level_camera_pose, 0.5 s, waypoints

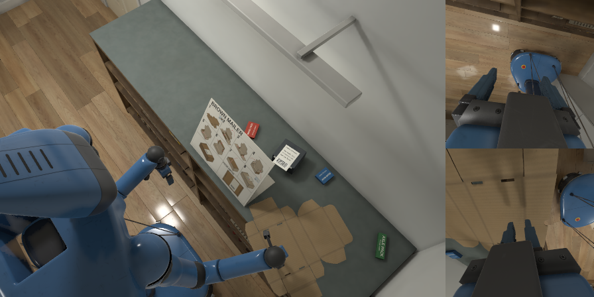R 185 1519 260, 12 98 17, -86 19 -47, 23. L -312 1571 654, 0 100 0, 62 0 -78, 94. Base. Camera 1574, -2 89 45, 100 2 0
R546880315512598517414519453023 L422893413500600500562500422094 B500500500

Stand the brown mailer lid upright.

R532878300526583549432552448026 L422893414
